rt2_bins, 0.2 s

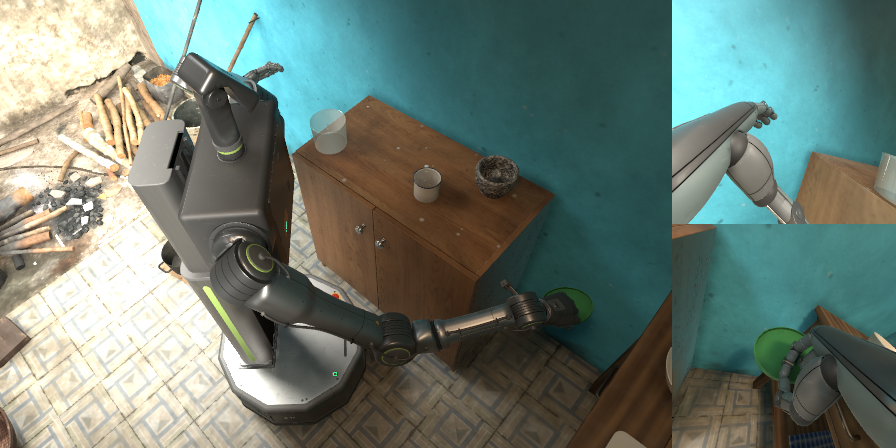R 833 -188 736, 11 5 -99, 92 37 12, 0, tips 21 46 128, 25 61 130, 8 54 75, -12 52 66, -26 50 60. L -5 784 849, 87 -37 -32, -49 -71 -52, 114, tips 18 37 133, 25 -146 133, 5 -146 133, -15 -148 130, -35 -143 106. Camera 362 -768 2018, -8 60 -80, 99 0 -10

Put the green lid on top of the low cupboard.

0 126 130 139 130 131 132 255 128 128 128 128 128 128 128 128 128 128 128 128 128 128 128 128 128 128 128 128 128 0 128 128 128 128 128 128 128 128 128 128 128 128 128 128 128
